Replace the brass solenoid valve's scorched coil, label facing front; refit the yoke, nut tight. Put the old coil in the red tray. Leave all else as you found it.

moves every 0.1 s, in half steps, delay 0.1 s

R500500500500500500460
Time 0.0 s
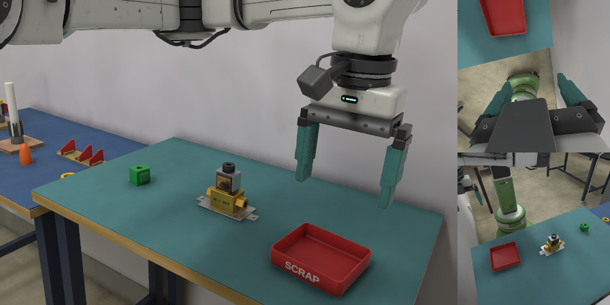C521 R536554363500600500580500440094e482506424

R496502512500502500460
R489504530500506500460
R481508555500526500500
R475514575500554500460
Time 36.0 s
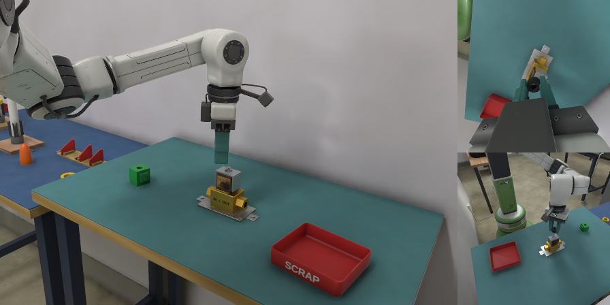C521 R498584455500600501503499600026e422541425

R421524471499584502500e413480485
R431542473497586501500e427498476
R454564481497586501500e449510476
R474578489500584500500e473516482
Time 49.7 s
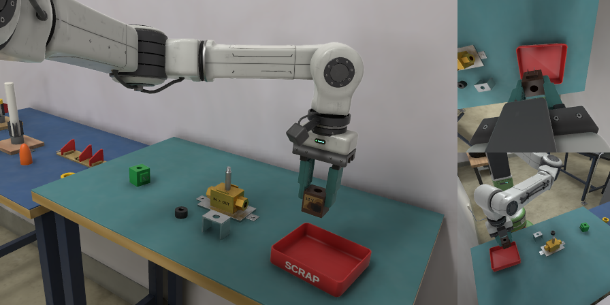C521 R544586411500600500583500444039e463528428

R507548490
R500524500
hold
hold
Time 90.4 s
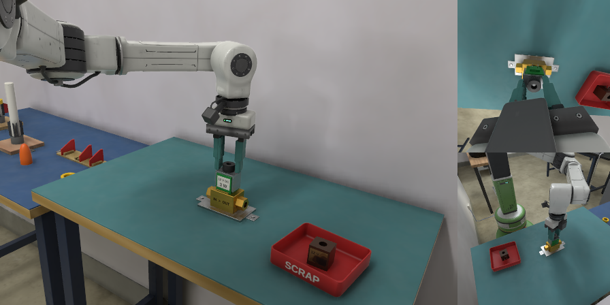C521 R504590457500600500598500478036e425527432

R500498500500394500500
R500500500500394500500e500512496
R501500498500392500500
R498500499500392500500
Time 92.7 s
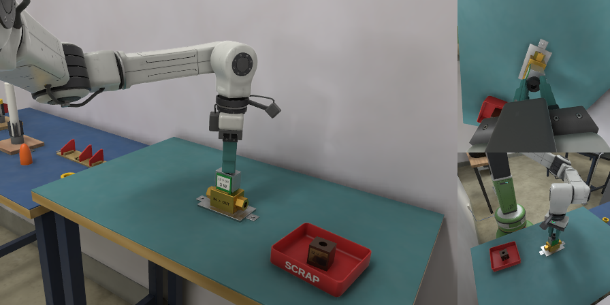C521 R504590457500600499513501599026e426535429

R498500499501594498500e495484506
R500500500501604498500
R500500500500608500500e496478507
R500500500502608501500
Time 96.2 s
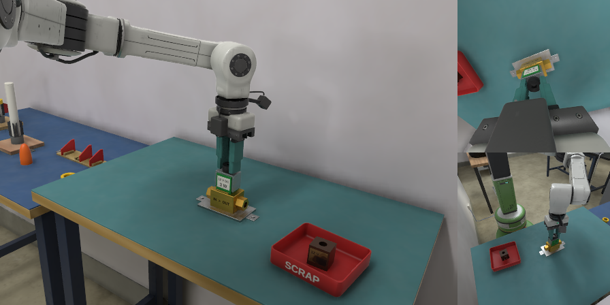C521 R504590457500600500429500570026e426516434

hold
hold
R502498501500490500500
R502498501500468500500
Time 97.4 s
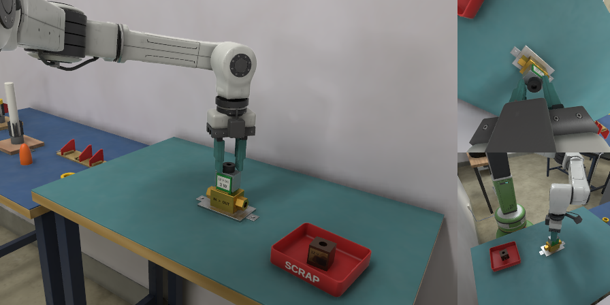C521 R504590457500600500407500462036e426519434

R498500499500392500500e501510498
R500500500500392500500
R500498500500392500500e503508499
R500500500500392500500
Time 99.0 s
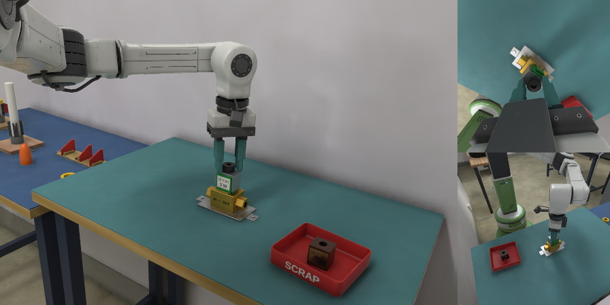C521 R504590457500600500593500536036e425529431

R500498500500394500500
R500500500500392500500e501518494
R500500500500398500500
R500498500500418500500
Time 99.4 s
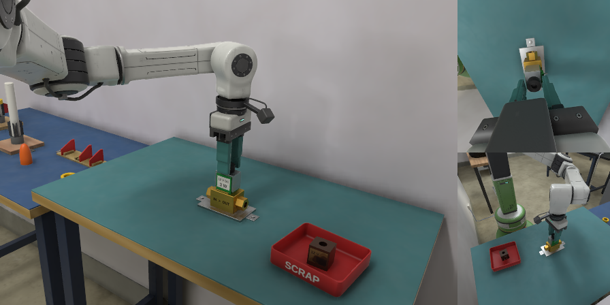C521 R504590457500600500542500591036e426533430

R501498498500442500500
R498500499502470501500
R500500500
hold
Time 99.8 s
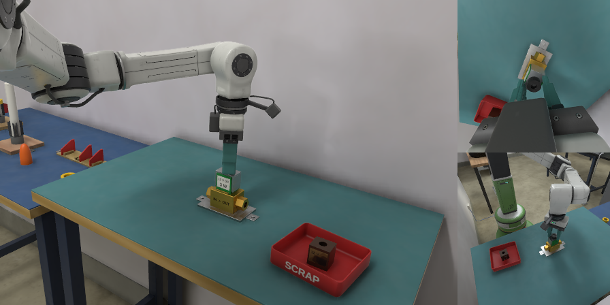C521 R504590457500600500498500600036e426536429

R500500500500502500464
hold
hold
hold
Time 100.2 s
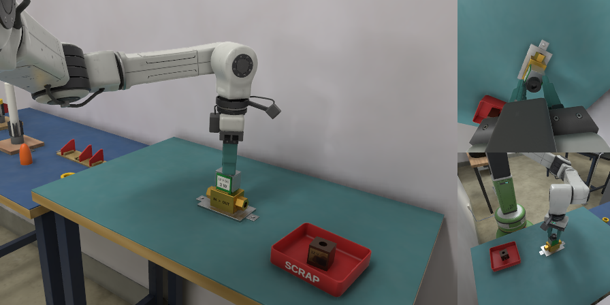C521 R504590457500600500498500600036e426536429

hold
hold
R500498500500508500500
R500498500500530500500
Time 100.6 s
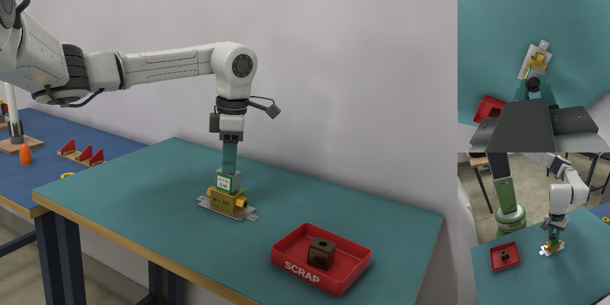C521 R504590457500600500499500600026e426536429

R500498500500558500500e497486505
R500498500500584500500
R500498500500600500500e496478507
R501498498500606500500
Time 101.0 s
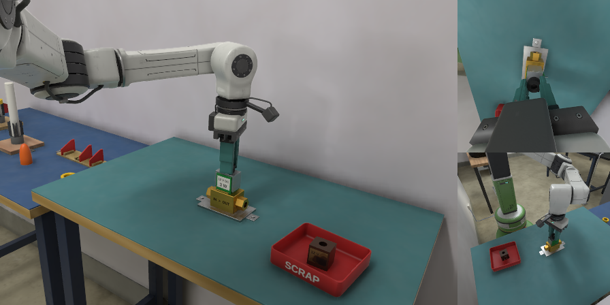C521 R504590457500600500536500593026e426534430

R501498498500608500500e498478508
R501498498500608500500
R498498499500598500500
R500500500500472500500e501504498
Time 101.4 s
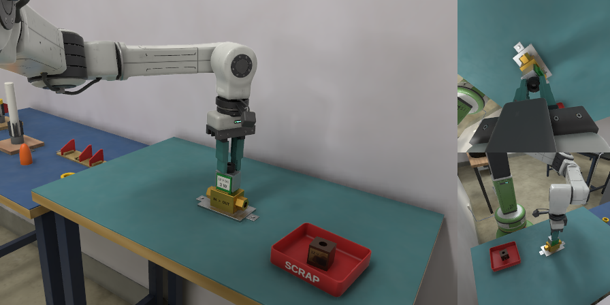C521 R504590457500600500590500544025e425530431

hold
hold
hold
hold
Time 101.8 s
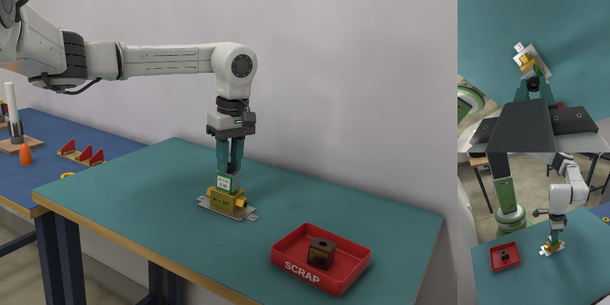C521 R504590457500600500585500552024e426530431

R500500500500500500500
R500500500500506500500
R500500500500514500500
R500500500500522500500
R500500500500524500500
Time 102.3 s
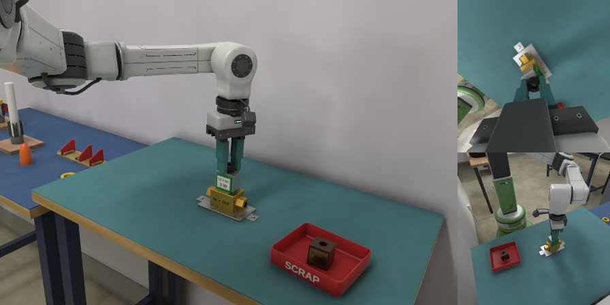C521 R504590457500600500586500551024e425530431

R500500500500520500500
R500500500500514500500
hold
hold
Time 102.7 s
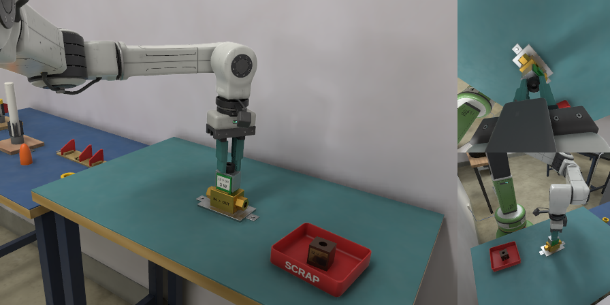C521 R504590457500600500591500542024e425530431

R500500500500506500525
hold
hold
hold
hold
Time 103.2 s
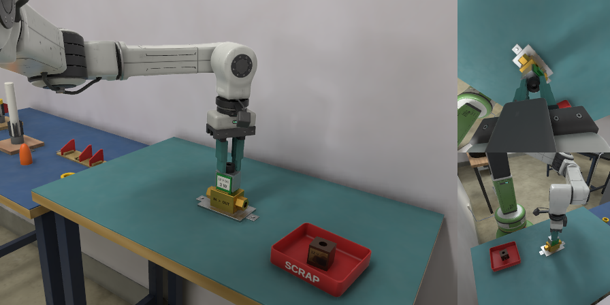C521 R504590457500600500591500541030e425530431

R501498498
hold
hold
R500496500
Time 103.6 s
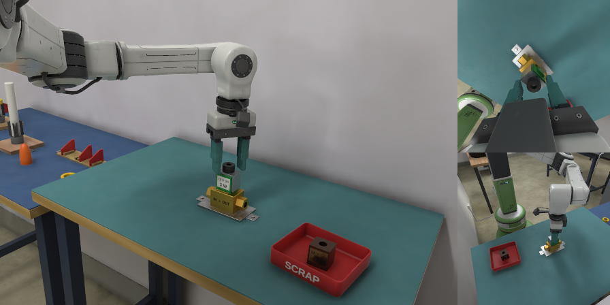C521 R504590457500600500592500540049e426530431

R500482500
R498464499
R498440499e495468509
R500422500e496456512
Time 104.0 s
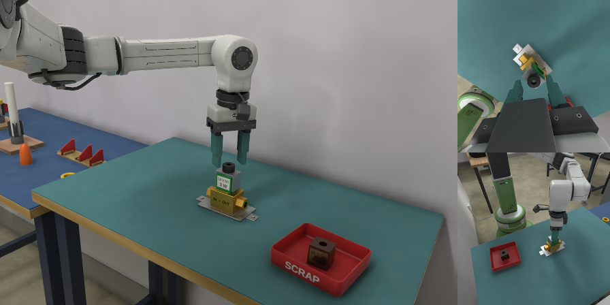C521 R504585457500600500592500540049e425528431

R500408500e498448513
R501410498
R501428498
R501452498
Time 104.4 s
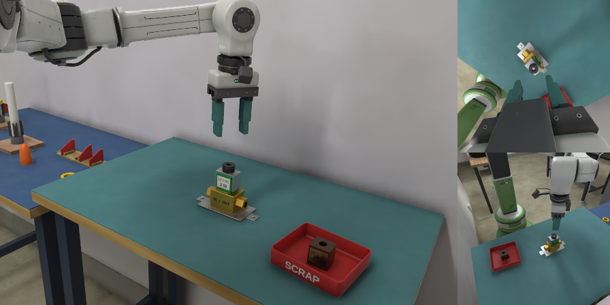C521 R504566457500600500592500540049e425517434

R500476500
hold
hold
hold
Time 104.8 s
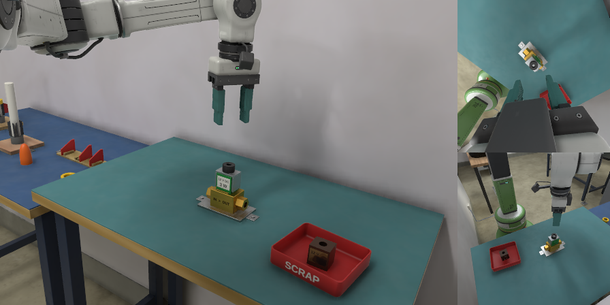C521 R504563457500600500592500540049e425515434

hold
hold
hold
hold
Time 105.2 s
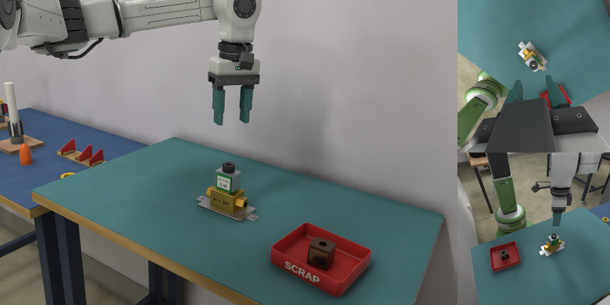C521 R504563457500600500592500540049e425515434

hold
hold
hold
hold
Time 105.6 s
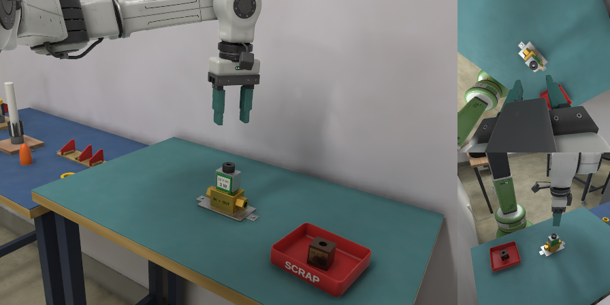C521 R504563457500600500592500540049e425515434

done
